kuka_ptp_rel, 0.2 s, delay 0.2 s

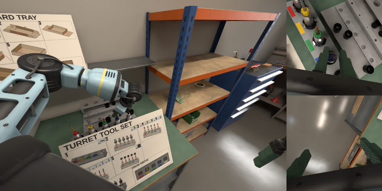R joints 91 62 -56 131 -77 111 -101, 320 -279 303, 0 1 -100, 17 99 1, 110. L joints 118 37 -122 103 -95 100 158, 445 319 185, -5 59 -81, 100 9 0, 24. Torso joints 503. Base. Camera 115 30 604, 76 28 -58, 34 -94 0

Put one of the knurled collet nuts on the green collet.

R: PTP_REL {A1 -0.06, A2 0.01, A3 -0.03, A4 0.00, A5 -0.03, A6 -0.03, A7 -0.01}
L: PTP_REL {A1 1.01, A2 1.22, A3 0.95, A4 -1.39, A5 -2.00, A6 -2.12, A7 -7.73}
L: GRIP(48.6)
